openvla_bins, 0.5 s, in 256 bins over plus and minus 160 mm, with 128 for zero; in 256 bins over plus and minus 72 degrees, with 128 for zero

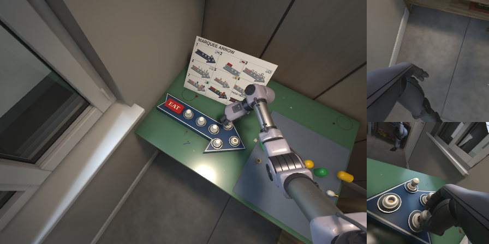R 238 -1 898, 0 35 94, -96 26 -10, 21, tips 15 28 125, 22 64 126, 5 64 126, -11 40 66, -27 38 59. L -158 800 841, 30 90 30, 20 25 -95, 96, tips 15 12 123, 26 -105 124, 5 -106 125, -16 -106 122, -40 -102 103. Base. Camera 1734, 0 -36 -93

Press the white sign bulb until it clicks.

127 129 129 128 160 212 8 129 141 123 127 122 126 128 122 125 128 128 124 128 128 126 128 128 128 128 128 128 255 128 128 128 128 128 128 128 128 128 128 128 128 128 128 128 128 128 128
